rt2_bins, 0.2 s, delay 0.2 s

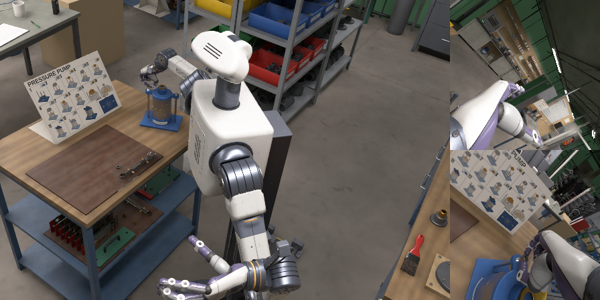R 136 -804 194, -7 -6 -100, 65 -76 0, 5, tips 18 32 106, 19 60 108, 6 45 63, -10 43 56, -22 42 51. L 291 477 592, 74 -65 16, -66 -75 3, 96, tips 15 12 123, 21 -106 124, 4 -106 125, -13 -107 122, -28 -104 102. Base. Camera 437 986 1324, -29 -72 -63, -95 29 11

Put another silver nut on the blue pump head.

0 129 128 123 128 128 128 255 128 128 128 128 128 128 128 128 128 128 128 128 128 128 128 128 128 128 128 128 128 0 128 128 128 128 128 128 128 128 128 128 128 128 128 128 128 128 128 128
